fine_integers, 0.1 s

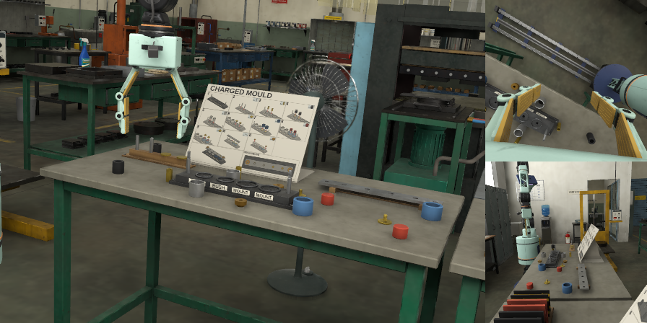R 178 -568 200, -2 -1 -100, -37 93 -1, 132. Base. Camera -1049 -1403 481, 88 41 -23, 44 -90 8
17790,-56838,19999,5804,-30703,132,13248,0,0,0

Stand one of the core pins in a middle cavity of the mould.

22250,-53788,19299,7842,-30421,49,12155,0,1,1
